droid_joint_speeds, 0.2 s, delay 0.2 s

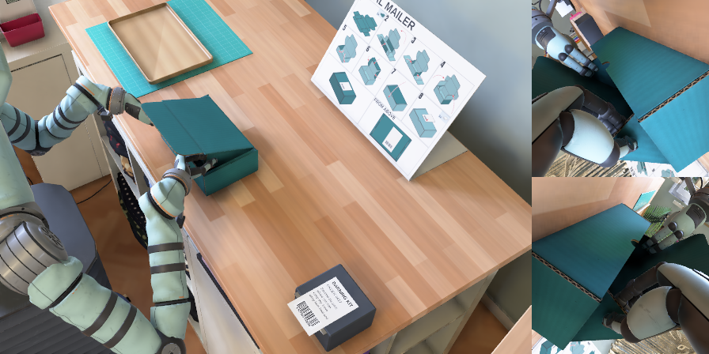R joints 32 45 -26 137 40 -57 -34, 489 -99 97, 97 4 -26, -4 100 0, 0, tips 15 33 103, 17 46 104, 4 43 102. L joints 24 20 -17 139 42 -76 -48, 481 89 98, 96 5 -26, -5 100 0, 0, tips 14 -33 103, 18 -45 104, 4 -43 103. Torso joints 221. Base. Camera 143 -912 1108, 33 54 -78, 86 -52 0

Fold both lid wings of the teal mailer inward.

[0.50, 0.25, 0.07, -0.10, 0.88, -0.46, 0.45, 0.92, -0.003, -0.022, 0.002, 0.001, 0.025, 0.003, 0.000, 0.020, 0.002, 0.51, 0.07, 0.26, -0.08, 0.90, -0.93, 0.76, 0.92, -0.001, 0.024, 0.001, 0.000, -0.025, 0.000, 0.000, -0.025, 0.003, -0.001, 0.000, 0.000, 0.00]
